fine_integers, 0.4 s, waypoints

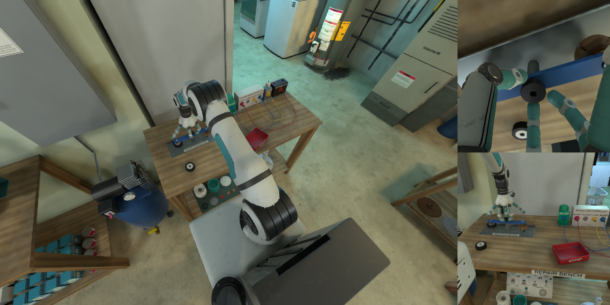R 726 34 934, 0 0 -100, -95 -31 0, 37, tips 0 -26 147, 113 -37 129, 16 22 146, -15 21 147, -112 -36 130. Camera 6 154 1746, 49 -26 -83, -47 -88 0
72608,3408,93392,25390,-18495,-36,3664,0,-2633,14659,11257,-3658,12918,1566,2155,14640,-1547,2089,14656,-11155,-3602,13048

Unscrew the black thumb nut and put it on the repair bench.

72591,3488,93375,24933,-19035,-55,2372,0,-2205,14676,11296,-3646,12880,1088,1512,14658,-1067,1445,14673,-11340,-3678,12894
